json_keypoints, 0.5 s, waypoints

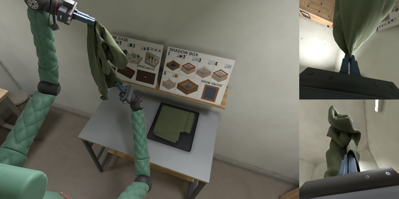R 759 -20 1328, -7 51 86, 99 14 0, 2. L 736 38 1702, 30 -86 -42, 95 33 0, 5. Base. Camera 86 -432 2101, 61 20 -77, 31 -95 1
{"right": {"points": [766.9, -80.7, 1224.8, 747.7, -21.1, 1327.7, 769.5, -18.0, 1327.6]}, "left": {"points": [699.9, 140.2, 1752.6, 747.5, 41.7, 1701.7, 723.5, 33.5, 1701.6]}, "base": [0.0, 0.0, 0.000]}

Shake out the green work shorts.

{"right": {"points": [760.1, -121.2, 1258.5, 743.1, -45.4, 1350.5, 763.0, -44.3, 1351.2]}, "left": {"points": [700.4, 153.8, 1738.8, 747.5, 55.0, 1688.0, 724.6, 47.1, 1687.9]}}
